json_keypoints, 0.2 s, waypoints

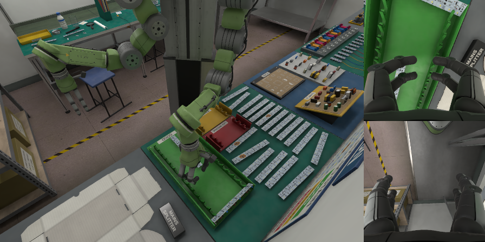R 277 -475 153, 0 0 -100, 67 74 0, 126, tips 18 -74 147, 18 74 147, -18 74 147, -18 -74 147. L 506 125 78, 15 17 -97, 91 -41 7, 28, tips 18 22 130, 18 -22 131, -18 -22 131, -18 22 131. Base. Camera 834 160 736, -65 -16 -74, -19 98 -4
{"right": {"points": [277.3, -475.3, 272.6, 228.1, -529.6, 152.7, 326.2, -421.3, 152.5], "thumb": [18.4, -73.8, 146.7], "index": [18.4, 73.6, 146.7], "middle": [-18.4, 73.7, 146.7], "ring": [-18.4, -73.7, 146.7]}, "left": {"points": [488.0, 104.1, 194.4, 528.2, 114.7, 79.3, 484.6, 134.7, 75.9], "thumb": [18.4, 22.5, 130.3], "index": [18.4, -21.6, 130.7], "middle": [-18.4, -21.8, 130.8], "ring": [-18.4, 22.0, 130.6]}, "base": [0.0, 0.0, 0.000]}

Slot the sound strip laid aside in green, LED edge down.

{"right": {"points": [277.4, -475.2, 272.6, 228.2, -529.5, 152.7, 326.3, -421.2, 152.5]}, "left": {"points": [484.4, 70.1, 193.9, 510.5, 62.7, 74.6, 474.4, 94.6, 74.4], "thumb": [18.4, 22.2, 130.3], "index": [18.4, -21.9, 130.8], "middle": [-18.4, -22.0, 130.9], "ring": [-18.4, 21.6, 130.5]}, "base": [0.1, 0.0, 0.000]}
